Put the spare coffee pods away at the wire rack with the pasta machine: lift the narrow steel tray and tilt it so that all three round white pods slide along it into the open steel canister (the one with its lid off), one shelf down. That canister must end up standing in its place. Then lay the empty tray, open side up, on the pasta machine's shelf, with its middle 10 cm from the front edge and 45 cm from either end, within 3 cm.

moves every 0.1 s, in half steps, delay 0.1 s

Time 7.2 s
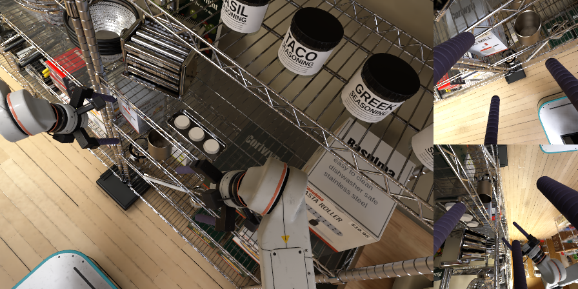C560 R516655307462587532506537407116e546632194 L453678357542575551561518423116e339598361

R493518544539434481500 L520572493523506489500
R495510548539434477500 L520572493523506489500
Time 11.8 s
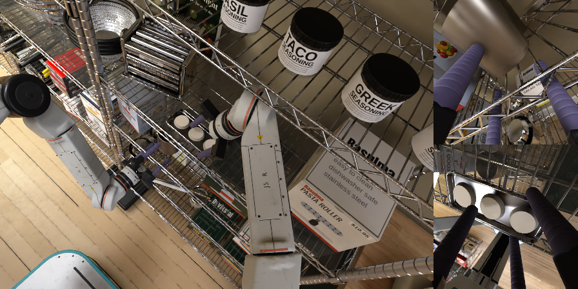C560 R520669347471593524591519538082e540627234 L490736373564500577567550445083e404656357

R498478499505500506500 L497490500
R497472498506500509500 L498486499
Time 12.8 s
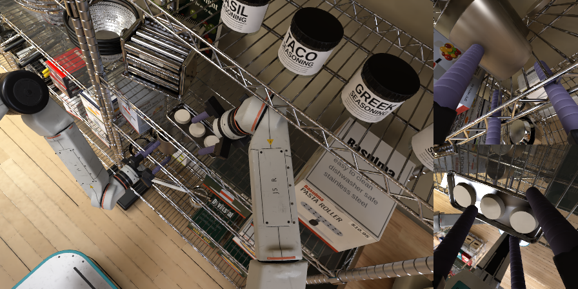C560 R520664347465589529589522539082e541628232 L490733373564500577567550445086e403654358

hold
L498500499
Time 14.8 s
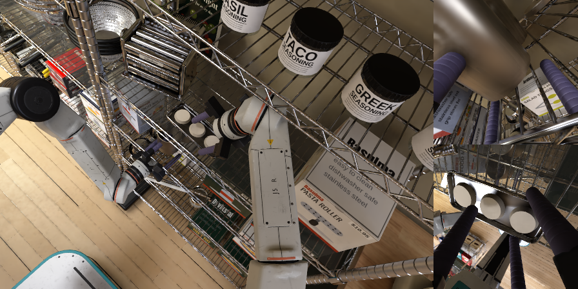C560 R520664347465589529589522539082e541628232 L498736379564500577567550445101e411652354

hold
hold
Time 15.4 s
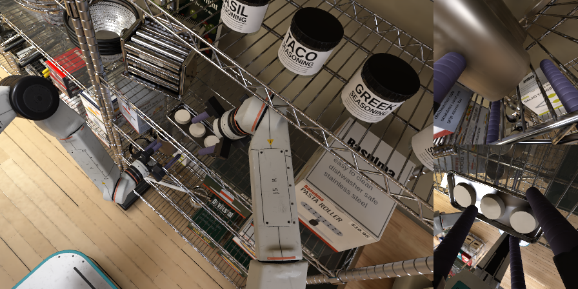C560 R520664347465589529589522539082e541628232 L497735379564500577566550445100e411651354

L481488479
L483492483
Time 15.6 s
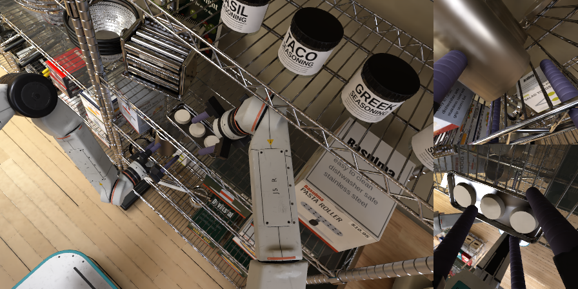C560 R520664347465589529589522539082e541628232 L496734376564500577566550444100e410650355

L490496490
hold
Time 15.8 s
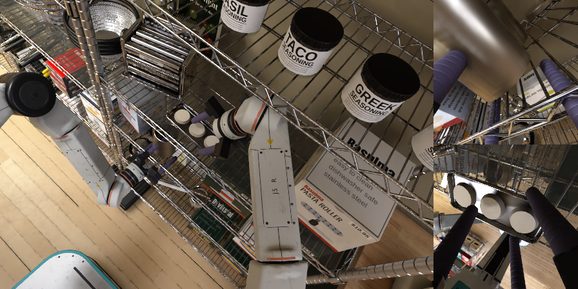C560 R520664347465589529589522539082e541628232 L494733375564500577566550445100e409651355

L498498499
hold
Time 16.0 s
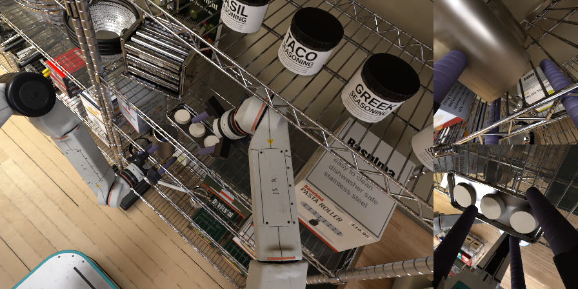C560 R520664347465589529589522539082e541628232 L494733375564500577567550445100e409651356

R492498497 L495496496
R476498492 L486496485501500498500
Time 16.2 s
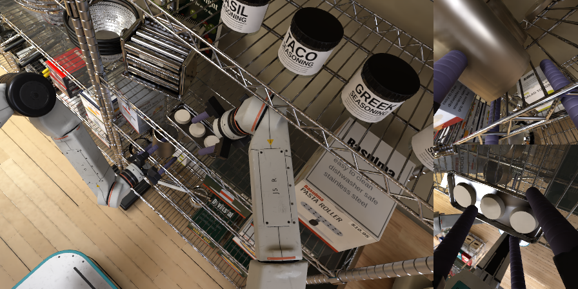C560 R520664347465589529589522539082e541628232 L494733375564500577567550445100e409651355

R455496490 L476496472504500495500
R432496485500500503500 L465494460508500493500
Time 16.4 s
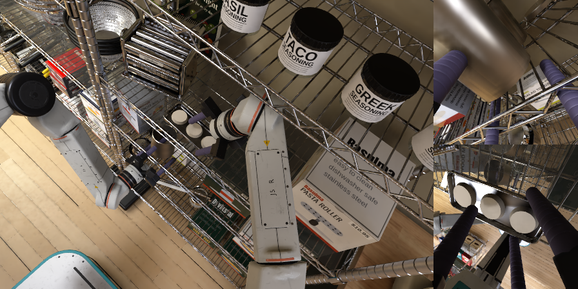C560 R517664346465589529589522539082e541628231 L492733373564499577567550445100e408651356

R415496480 L458492449509500491500
R410498481 L454492444509500491500
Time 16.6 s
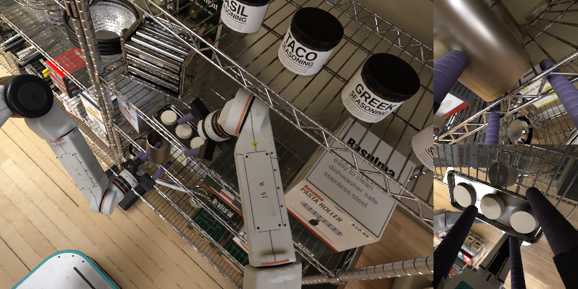C560 R509664344465589529589523539082e541629230 L488733368564496577568550446100e406655356

R409498483 L455492443509500494500
R407498484500500503500 L457492444506500495500
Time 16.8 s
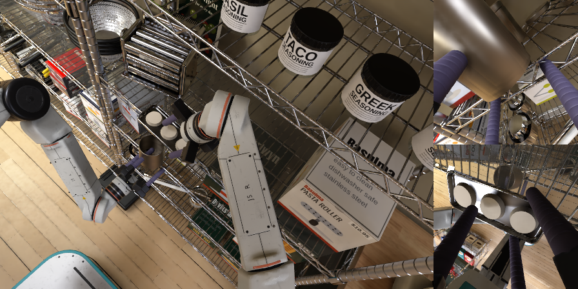C560 R499664342465589529589523539082e541630230 L483732361564492577569550448100e402659357

R409498486502502504500e495520516 L460490443506500495500
R411508490504500505500 L464486441506500495500
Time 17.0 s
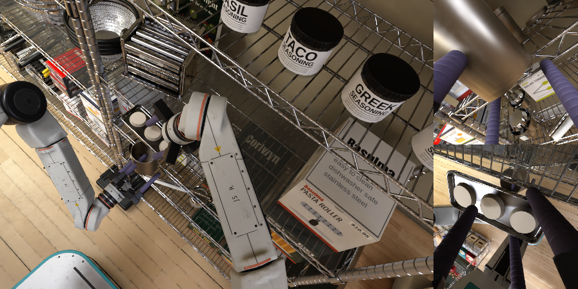C560 R489664341464589530589523539082e541630231 L479731355564489576570550449100e399664357

R411520492505500506500 L472478440
R416532493509500509500 L480468439
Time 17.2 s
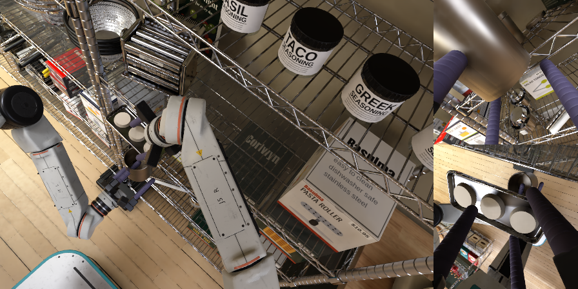C560 R479665340463587531589524539082e541633232 L475730348563487576571550450100e395668357

R422542495511500513500 L489460440502500497500
R425550497512498514500 L496454440
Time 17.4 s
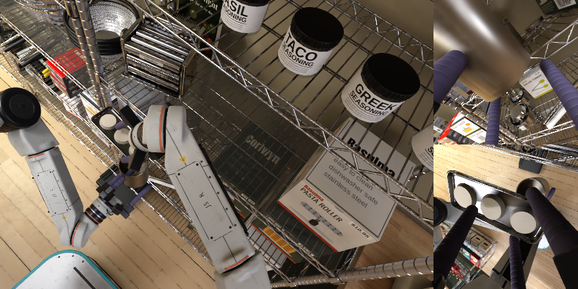C560 R470670339460585534588526539082e540637233 L473726342563487576571549450100e393671356

R431554499512498514500 L502452442
R443546500511500513500 L504458454
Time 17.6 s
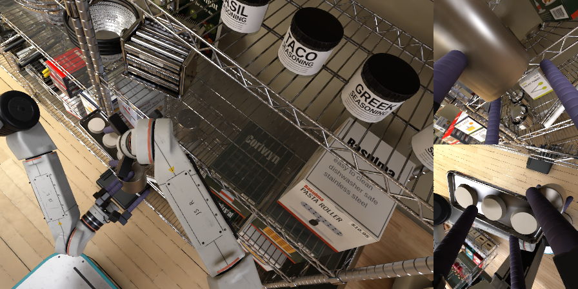C560 R462676339455581537586529541082e540644233 L473721335563486576571549450100e391674355

R457536501507500510500 L503468465
R476518500505500506500 L503482480
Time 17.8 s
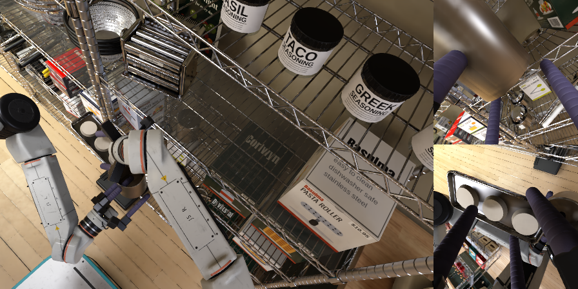C560 R456681339452578540585531542082e539650233 L474717330563486576571549450100e391676355

L500492493
R500498497
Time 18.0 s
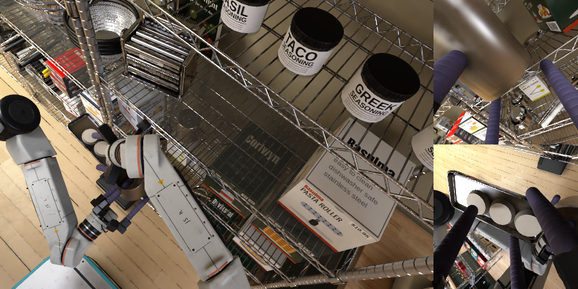C560 R454682340450576541585532542082e538653233 L474716329563486576571549450100e391677354

hold
hold
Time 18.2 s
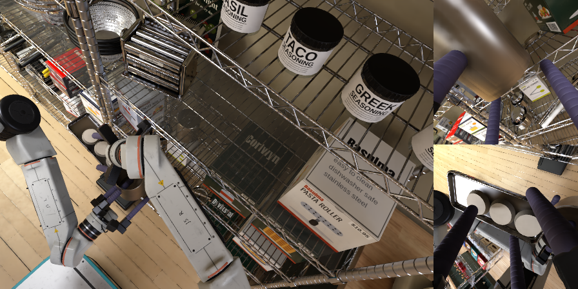C560 R454683339450576541585532542082e538653233 L474716329563485576571549450100e391677354

hold
hold
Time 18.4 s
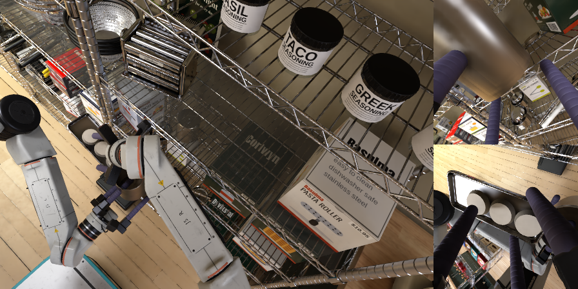C560 R454683339450576541585532542082e538653232 L474716329563485576571549450100e391677354

L498498496
hold
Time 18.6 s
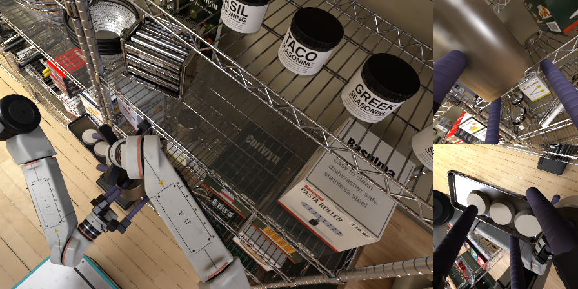C560 R454683339450576541585532542082e538653232 L474716329563485576571549450100e391677354

hold
hold
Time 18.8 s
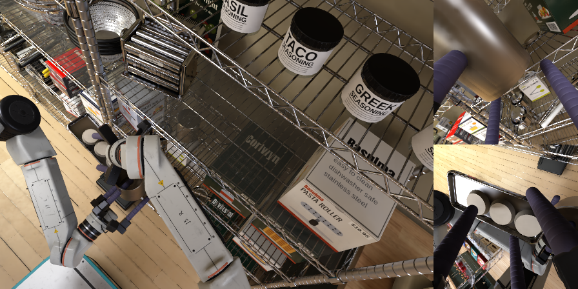C560 R454683339450576541585532542082e538653232 L474716329563485576571549450100e391677354

R498496499505500506500
R500494497511500513500
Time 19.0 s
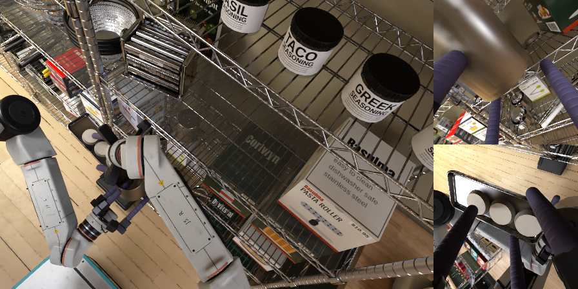C560 R454682340450576542584533543082e538653233 L474716329563485576571549450100e391677354

R502494494517500520500e500552456
R505490494521500525500
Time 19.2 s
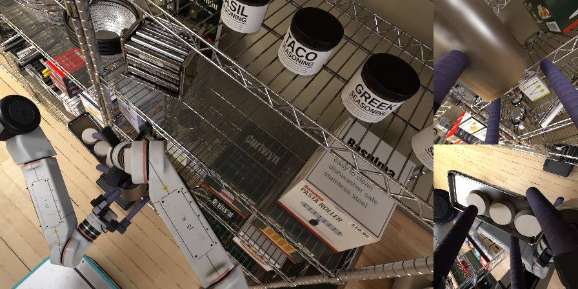C560 R454682339445571545582535544082e539656230 L474716329563486576571549450100e391677354

R506490492523500527500
R506488492523500527500
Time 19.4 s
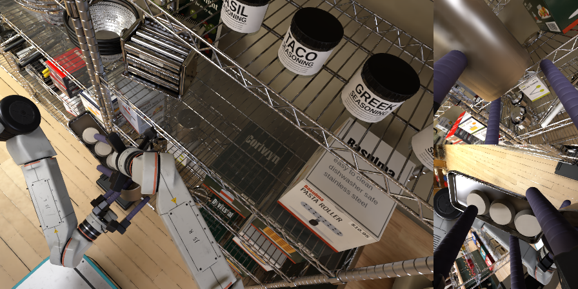C560 R455681339439561551579540548082e539663223 L474716329563486576571549450100e391677354

R506486492523500529500
R506486492523500529500
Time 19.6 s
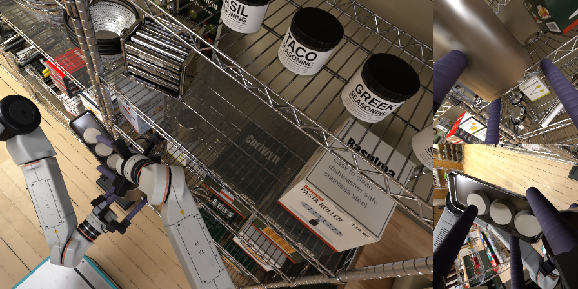C560 R456680338433550555574543551082e538668217 L474716329563486576571549450100e391677354

R507486490523500527500
R507488490523500527500
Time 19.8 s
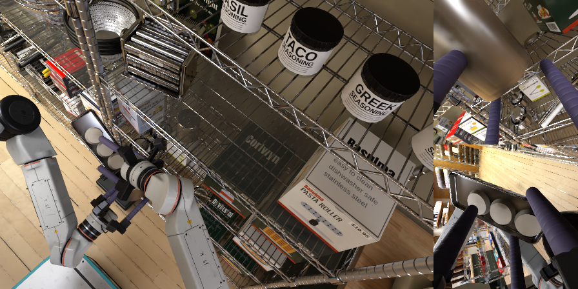C560 R457678337428537559569547555082e536674211 L474716329563486576571549450100e391677354

R507488490524500528500
R508490489524500528500
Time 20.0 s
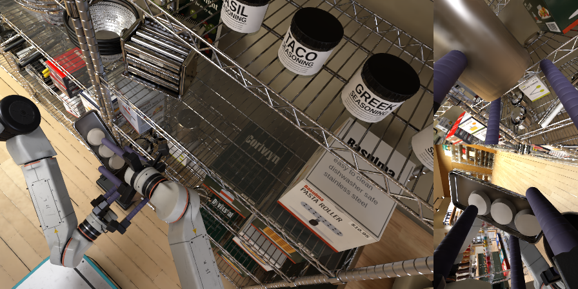C560 R458677336425524562565548559082e534680205 L474716329563486576571549450100e391677354

R510490490523500527500e465550470
R510490490522500528500e468542476
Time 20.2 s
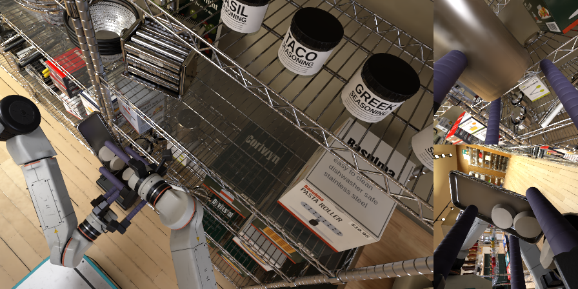C560 R460676335423511563560549563082e530687201 L474716329563486576571549450100e391677354

R508490489522500528500e463546480
R509494487524500528500e456548485
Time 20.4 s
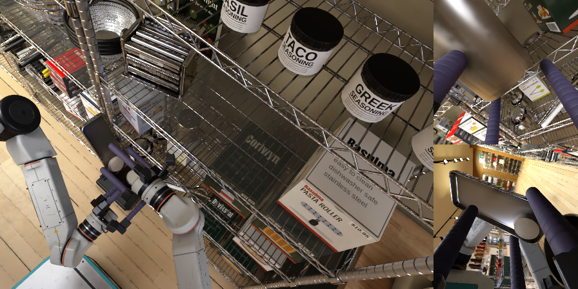C560 R461675334423498564554550567082e527691198 L474716329563486576571549450100e391677354

R509494487524498528500e454548491
R511492488523498527500e448552497
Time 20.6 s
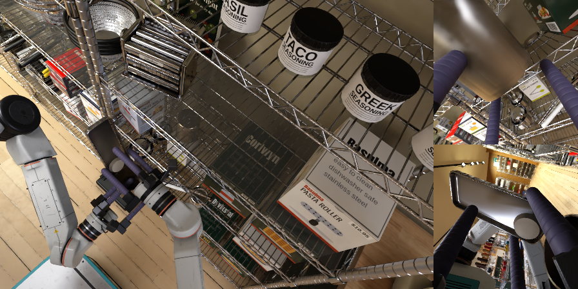C560 R463675332424484563549549572082e522696195 L474716329563485576571549450100e391677354

R511494488523500527500e440556501
R511494488523500527500e439552505
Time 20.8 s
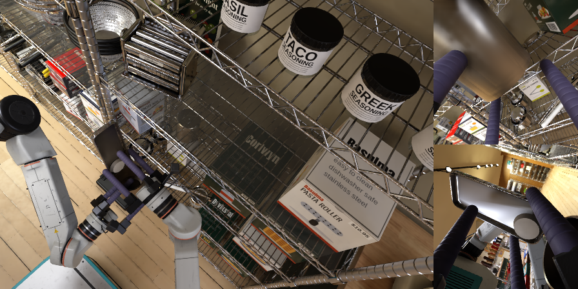C560 R465674331426471561544548576082e517701195 L474716329563486576571549450100e391677354

R510496490520500524500
R506496492514500518500
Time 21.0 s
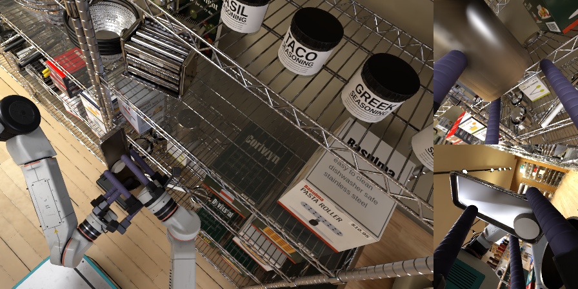C560 R466674330430459558539545580082e510707195 L474716329563486576571549450100e391677354

R502496494509500509500
R500498497503500502500
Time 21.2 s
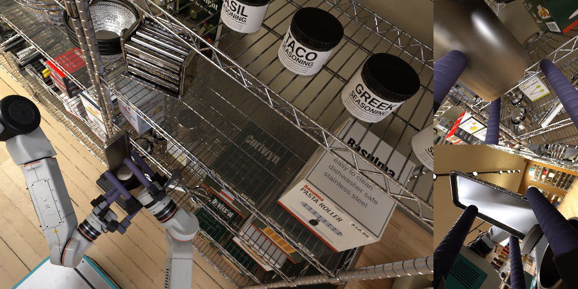C560 R467674329432452556537544582082e505710195 L474716329563486576571549450100e391677354

hold
hold
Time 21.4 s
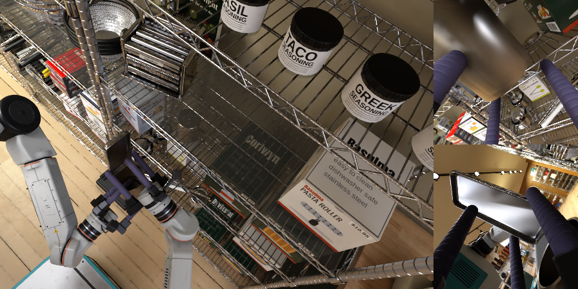C560 R467674329433452556537544582082e504711195 L474716329563485576571549450100e391677354

hold
hold
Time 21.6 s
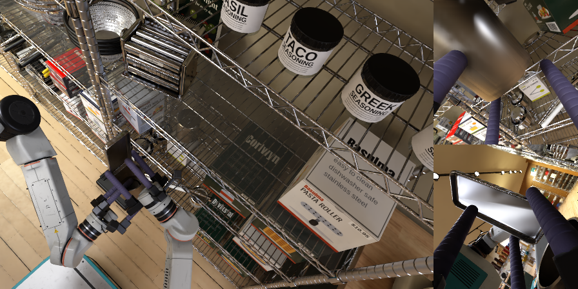C560 R467674329432452556537544582082e504711195 L474716329563485576571549450100e391677354

R492492504495500494500
R486488509488500486500 L499500502
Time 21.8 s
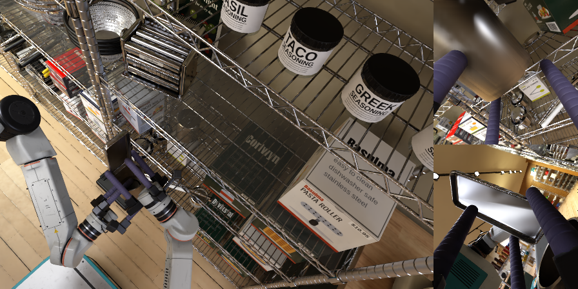C560 R467674329432452556537544582082e504711195 L474716329563485576571549450100e391677354

R485484511483500480500 L496510512
R485482511479500475500 L491522526
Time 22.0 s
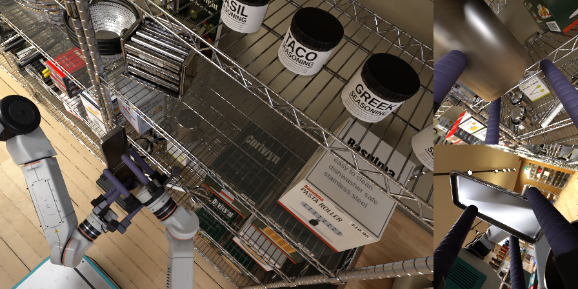C560 R465673331429460558539546580082e508709196 L474716329563485576571549450100e391677354

R489482509478500472500 L491534540
R494482508478500472500 L492542551
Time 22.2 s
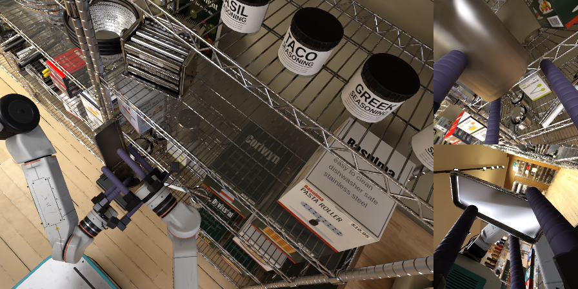C560 R464671332426472561544548576082e515703196 L473720333563485576572549450100e391676355

R498482506477500473500 L494544555499500502500
R500480503477500473500 L499540559
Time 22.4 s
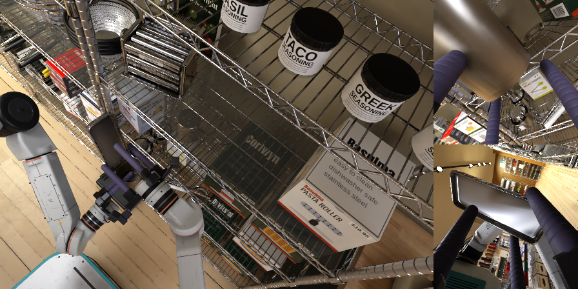C560 R464669333424485563549549572082e522696196 L473725339563485576571549450100e391675355

R506480499480500473500 L508534560e522474504
R512480497480500473500 L516526559e529472501
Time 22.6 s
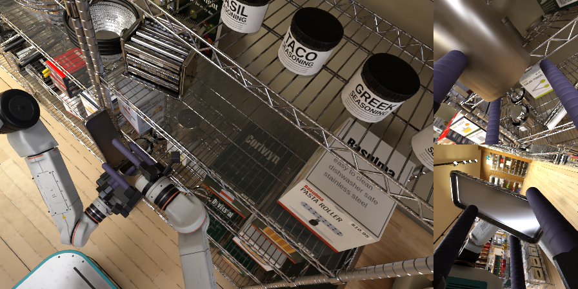C560 R464667333423498564554550567082e530686197 L473730346563486576571549450100e392673356

R526478494477500473500 L526514559e530470500
R539474491477500473500 L535504558e534468498
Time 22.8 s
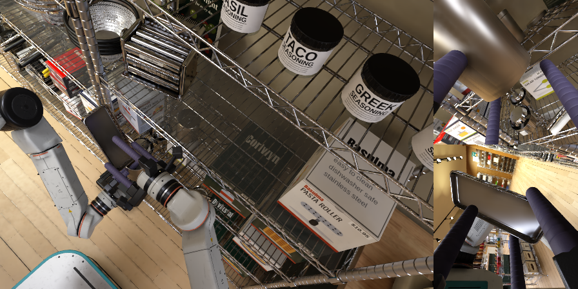C560 R466665333423511563559550563082e535677198 L476733353563485576571549450100e395670356

R549472487477500473500 L535500553e535468496
R558474485478500472500 L535498550
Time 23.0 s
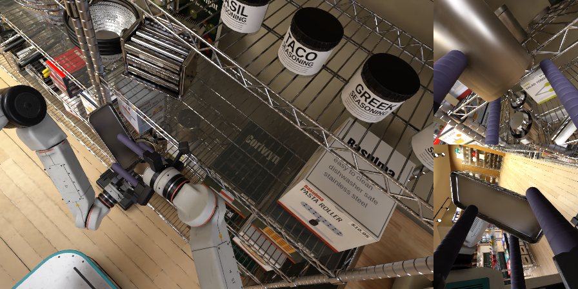C560 R471662332425524562564549559082e540667198 L480733359563485576571549450100e398667356

R565478486478500472500 L535498548
R569484486476500472500e514444515 L533498544
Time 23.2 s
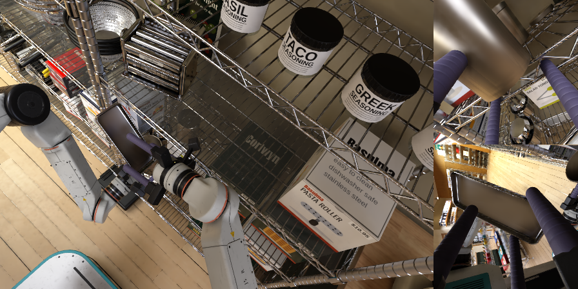C560 R478660330429537559570546555082e543658198 L484733365563486576571549450100e401663356

R571490490476500472500 L529500538
R575498495478500472500 L525502533
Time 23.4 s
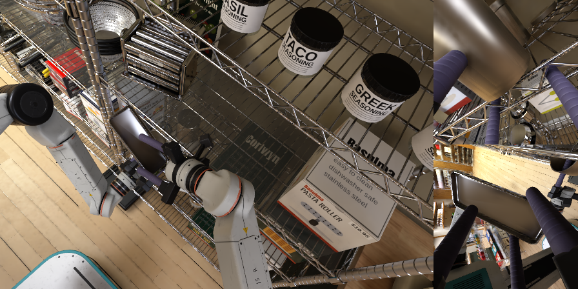C560 R487658329433550555574544551082e544652199 L488733370563486576571549450100e404661355

R582504503480500473500 L515504523
R587506509480500476500 L506508509
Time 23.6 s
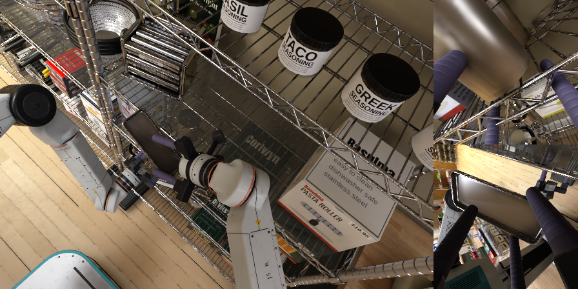C560 R496659329439561551579540547082e545646201 L491734373563486576571549450100e406660354

R588508515481500479500 L500506500
R589508518483500480500 L497502498500500500516
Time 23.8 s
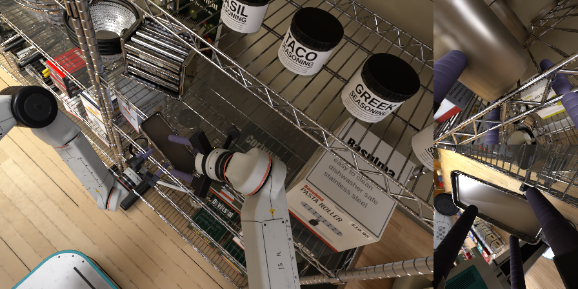C560 R506660330444569546582536544082e546641204 L491735374563486576571550450100e407661354

R586508521485500479500
R582510523485500479500
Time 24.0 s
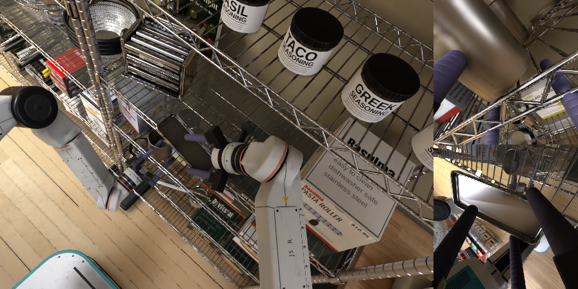C560 R517661332450576541584533542082e546637209 L491735374563486576571550450100e407661353

R580512523484500481500
R576514525485500479500
